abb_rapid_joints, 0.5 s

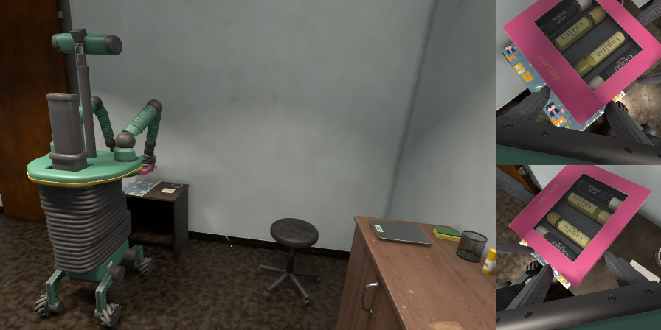R joints 19 49 25 119 102 1 22, 494 -93 697, 26 32 -91, 78 -62 1, 89. L joints -10 50 1 116 109 16 32, 494 41 674, 26 -33 -91, -78 -62 0, 94. Torso joints 535. Base. Camera -1485 -1092 1453, 95 11 -30, 13 -99 6
T_ROB_R: MoveAbsJ [18.8,49.4,25.2,118.9,102.1,0.9,22.1], vmax, fine, tool0;
T_ROB_R: g_MoveTo 89.2;
T_ROB_L: MoveAbsJ [-9.9,50.5,1.3,115.6,109.3,15.7,31.6], vmax, fine, tool0;
T_ROB_L: g_MoveTo 94.0;
Set_torso [534.6];
Set_base [0.0,0.0,0.0];

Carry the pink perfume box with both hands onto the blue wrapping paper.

T_ROB_R: MoveAbsJ [21.2,49.6,28.2,119.3,102.8,-0.7,20.0], vmax, fine, tool0;
T_ROB_R: g_MoveTo 87.6;
T_ROB_L: MoveAbsJ [-9.6,49.5,1.9,116.1,108.4,15.9,31.8], vmax, fine, tool0;
T_ROB_L: g_MoveTo 92.2;
Set_torso [482.2];
Set_base [0.1,0.2,0.0];
